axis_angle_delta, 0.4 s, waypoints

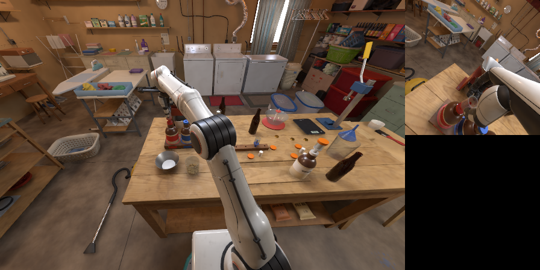R 782 338 279, -1 0 -100, 99 14 -1, 30, tips 22 40 177, 34 90 178, 8 92 178, -14 61 79, -31 60 72. Base. Camera 26 153 747, 75 -4 -66, -5 -100 0

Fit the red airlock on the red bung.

position: 0.0 0.0 2.0; rotation: 0.03 -1.00 -0.01 0.5; gripper: 4.3; thumb: 0.0 -0.7 0.0; index: -0.1 1.1 0.0; middle: 0.0 1.0 0.0; ring: 0.0 -0.2 0.5; little: 0.1 -0.2 0.5
base: 0.0 0.0 0.0
